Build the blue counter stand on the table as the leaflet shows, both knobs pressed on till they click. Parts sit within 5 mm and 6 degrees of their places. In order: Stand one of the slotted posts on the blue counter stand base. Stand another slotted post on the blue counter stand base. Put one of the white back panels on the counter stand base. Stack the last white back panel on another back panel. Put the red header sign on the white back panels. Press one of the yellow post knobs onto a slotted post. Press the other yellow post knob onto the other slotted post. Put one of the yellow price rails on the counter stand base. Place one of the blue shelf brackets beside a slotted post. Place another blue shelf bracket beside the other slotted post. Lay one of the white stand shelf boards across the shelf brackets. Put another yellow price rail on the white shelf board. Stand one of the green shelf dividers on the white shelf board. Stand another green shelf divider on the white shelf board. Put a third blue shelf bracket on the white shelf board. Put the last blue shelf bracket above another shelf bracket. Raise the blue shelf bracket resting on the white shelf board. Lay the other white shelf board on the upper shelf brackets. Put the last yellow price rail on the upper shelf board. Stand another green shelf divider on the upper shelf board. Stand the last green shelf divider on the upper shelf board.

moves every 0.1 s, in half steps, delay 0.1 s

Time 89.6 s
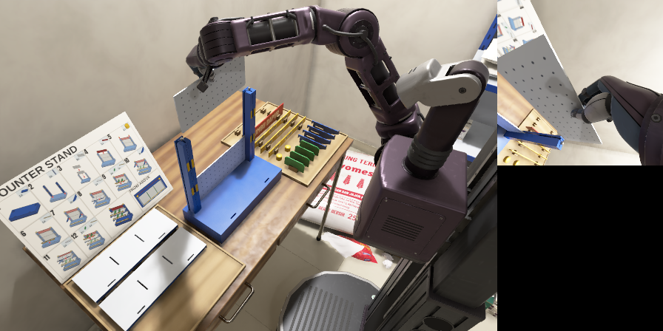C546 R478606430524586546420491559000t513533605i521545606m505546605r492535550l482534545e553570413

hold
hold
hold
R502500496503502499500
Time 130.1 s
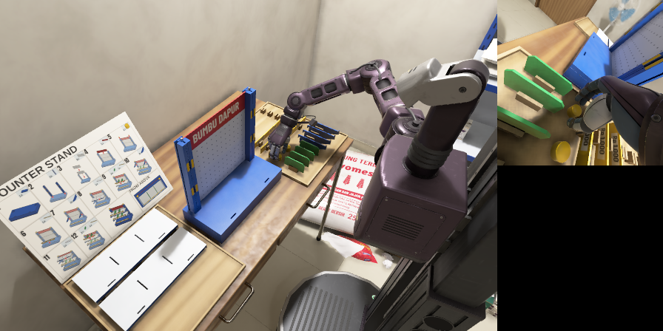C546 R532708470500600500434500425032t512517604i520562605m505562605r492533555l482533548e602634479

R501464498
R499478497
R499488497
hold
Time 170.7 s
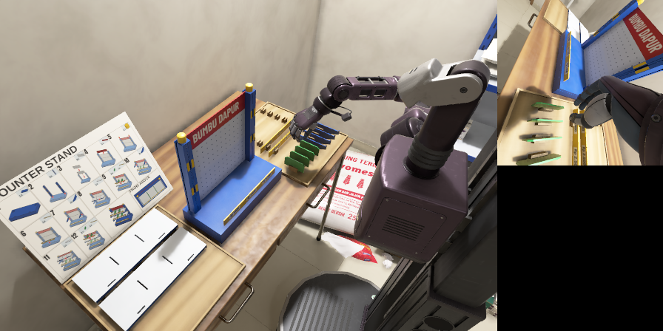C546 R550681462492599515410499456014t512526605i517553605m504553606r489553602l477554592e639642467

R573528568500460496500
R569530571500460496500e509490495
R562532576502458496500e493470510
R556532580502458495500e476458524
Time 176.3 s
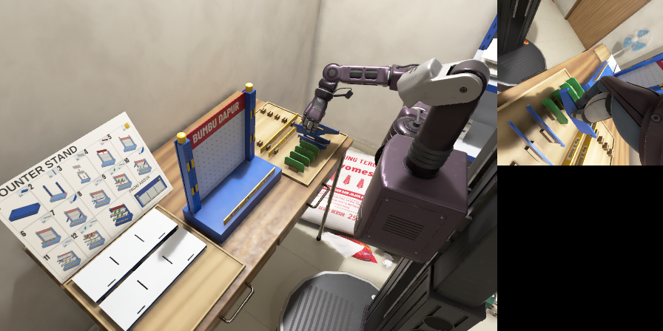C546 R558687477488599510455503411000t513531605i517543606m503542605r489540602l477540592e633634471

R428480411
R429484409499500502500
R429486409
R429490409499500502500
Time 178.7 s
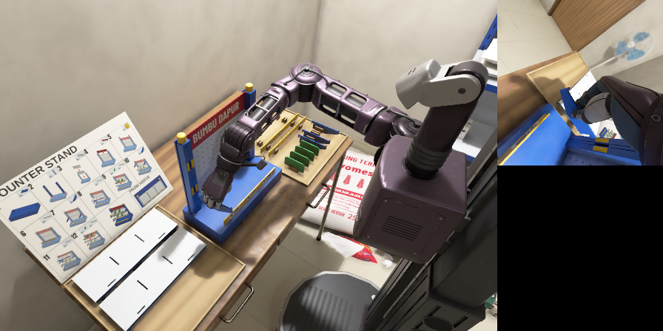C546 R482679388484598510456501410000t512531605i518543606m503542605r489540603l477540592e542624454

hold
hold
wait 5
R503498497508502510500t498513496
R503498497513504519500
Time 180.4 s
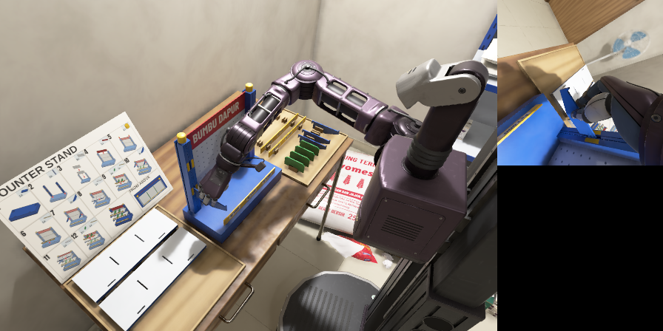C546 R478679391474595516453502412000t512531605i518543606m503542605r489540603l477540592e543622454

R498510499
R501514498
R503516499
R503514497
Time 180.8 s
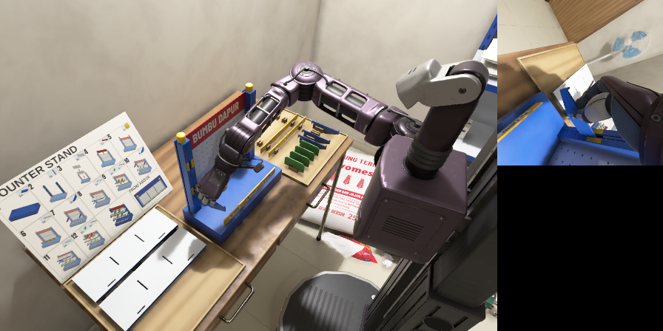C546 R478681392474595516453502412000t512532605i518543606m503542605r489540603l477540592e542623454

R502508496
hold
hold
hold
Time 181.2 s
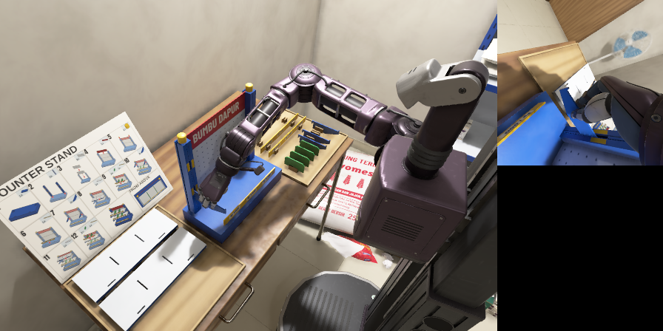C546 R478683392474595516453502412000t512531605i518543606m503542605r489540603l477540592e542624454

hold
Rt499507498i500498500m500498499
R501498498t501500500i500501500m500499500r500499500
Rt500498500i500502501m500502500r500502500l500502500
Rt500496500i500504501m500504500r500505500l500504500
Rt500492499i499512500m500509499r499514499l500512500
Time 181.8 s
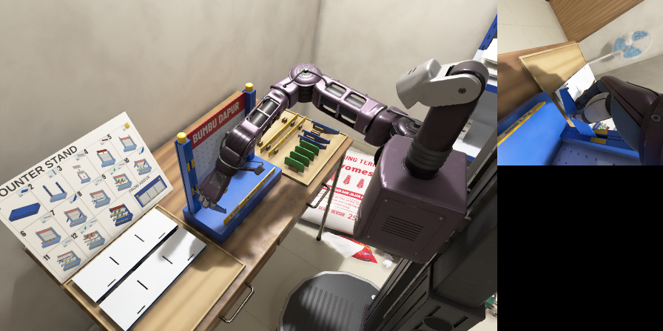C546 R478683392474595516453502412002t512530606i518545606m503543605r489541603l477541592e542624454

Rt500494499i500510500m500510500r500512499
Rt500498499i500505499m500507500
Ri500500499r501502500l500506500
R501496498t500502500i500498499
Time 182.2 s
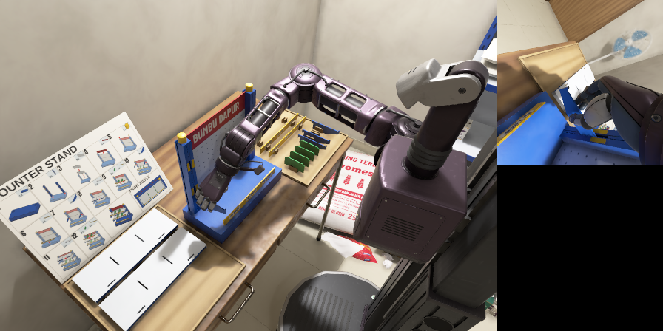C546 R478683392474595516453502412016t512524605i518554606m503553605r489553602l477552592e542624454

R501492498
R501482498
R499468497
R505460502
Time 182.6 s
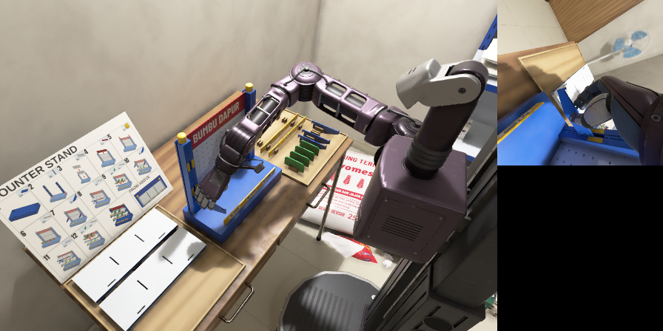C546 R478680392474595516453502412014t512526605i517553605m503553605r489553602l477555592e542623454

R513466515
R530476535
R545486560e556488547
R559496577501500498500
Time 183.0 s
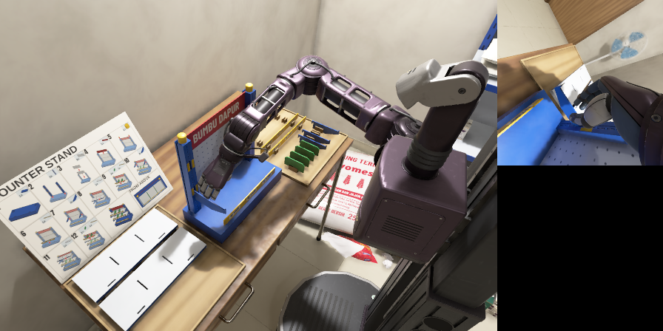C546 R482674397474595516453502412014t512526605i517553605m503553605r489553602l477555592e546620457

R567504585
R569510586
R570514584
R570516582499500497500e597514542
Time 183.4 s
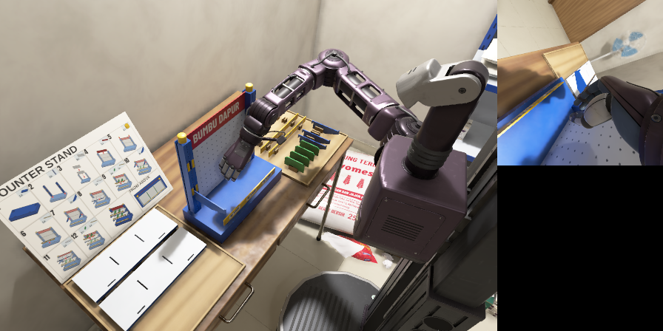C546 R495675415474595516453502412014t512526605i517553605m503553605r489553602l477555592e563621469

R572518583
R573520581
R576522580502500496500
R576520580
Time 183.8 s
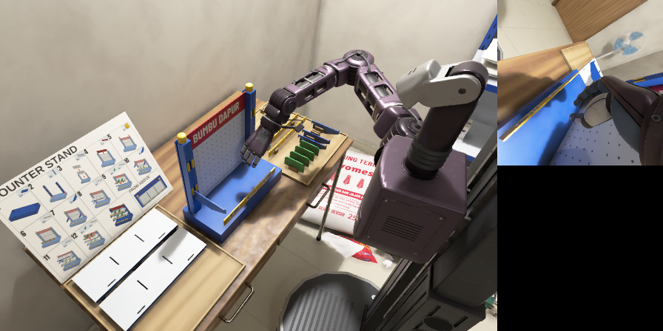C546 R510679432475596515453502412014t512526605i517553605m503553605r489553602l477555592e584625477

R575520578
R577520578
R577520577499500497500
R579518577
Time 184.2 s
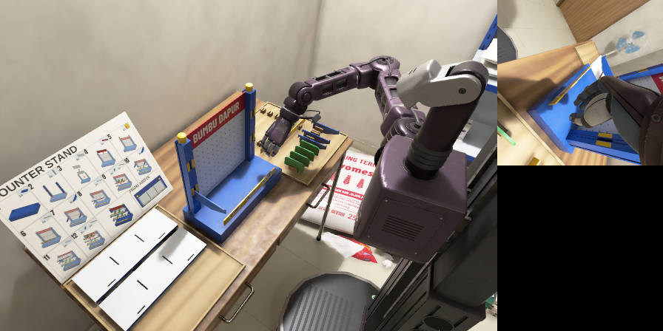C546 R526683449476596516453503412014t512526605i517553605m503553605r489553602l477555592e606631479

R579518577
R579518577502500496500
R579518577
R577516577
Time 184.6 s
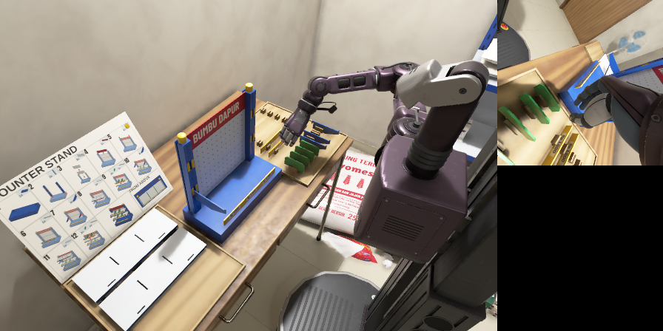C546 R542687465478596515453503412014t512526605i517553605m503553605r489553602l477555592e623634475

R577516577501500498500
R578516579
R578516579499500497500
R577514578
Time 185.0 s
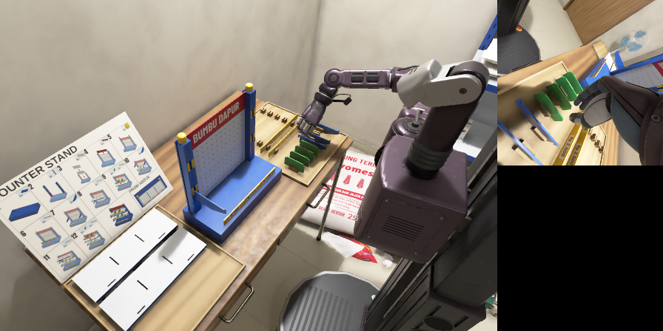C546 R558690481478596515453503412014t512526605i517553605m503553605r489553602l477555592e634634470

R577514578502500496500
R575514578502500496500
R570514573
R558514561
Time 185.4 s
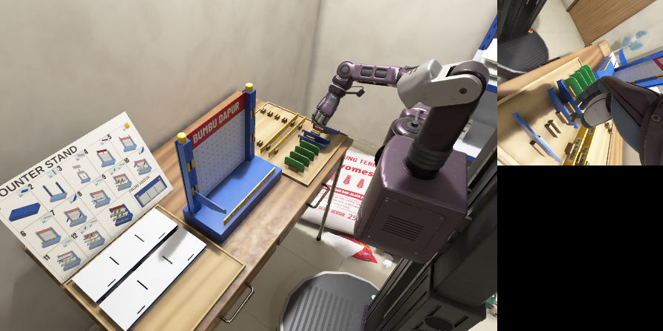C546 R574693497479597514453503412014t512526605i517553605m503553605r489553602l477555592e637634469

R539510544
R523510526
R508512510
R500512500e493508501
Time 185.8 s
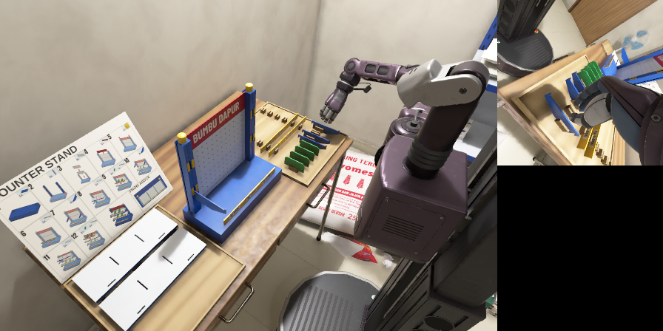C546 R582696505480597514453503412014t512526605i517553605m503553605r489553602l477555592e636634470

R496508498501500498500e492510503
R499504497
R499502497
hold
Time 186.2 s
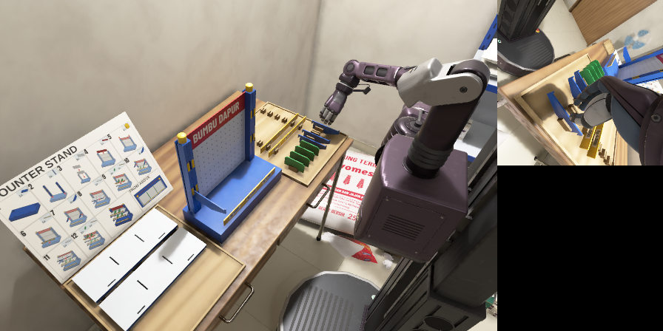C546 R582698506480597515454504412014t512526605i517553605m503553605r489553602l477555592e635636470

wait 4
R496498498
hold
hold
hold
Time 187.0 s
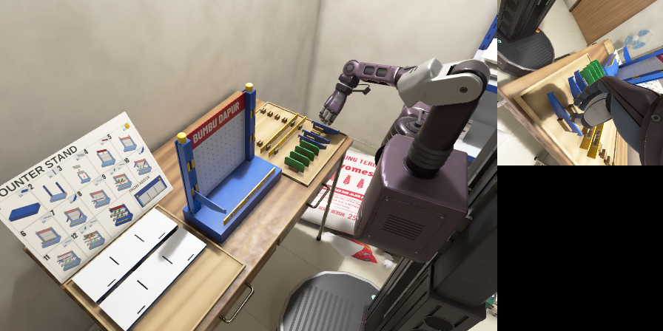C546 R582698506480597515454504412014t512526605i517553605m503553605r489553602l477555592e635636470

R498518499500498500500
R496534498
R496536498
R499528497
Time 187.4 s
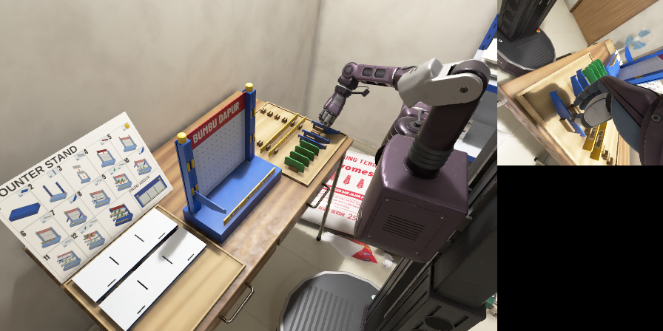C546 R581701506480597514454504411014t512526605i517553605m503553605r489553602l477555592e633636471

R501522498
R499518497
R499514497
R499508497
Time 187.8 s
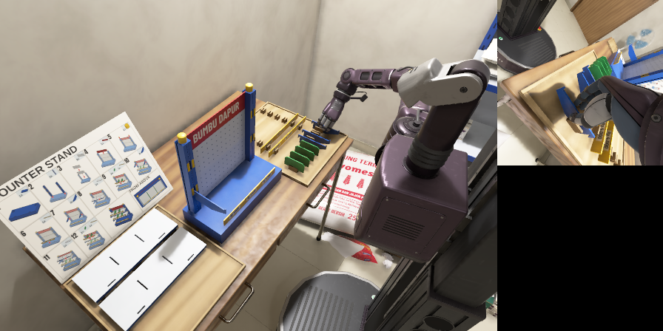C546 R581706506480597514454504411014t512526605i517553605m503553605r489553602l477555592e632636472

hold
R498500499
hold
hold
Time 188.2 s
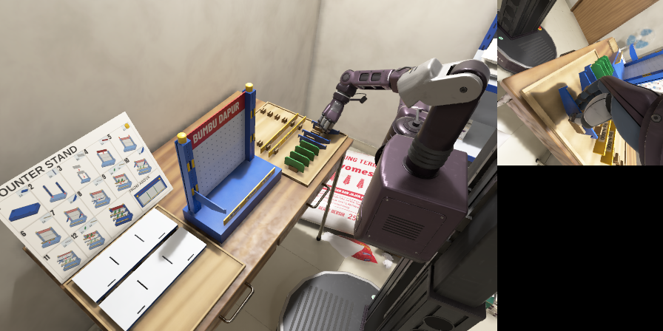C546 R581708506480597514454504411014t512526605i517553605m503553605r489553602l477555592e631636472

hold
Rt500506500i500495500m500495500r500495500l500494500
hold
Rt500506500i500495500m500495500r500495500l500494500
Rt500506500i500494500m500495500r500495500l500494500
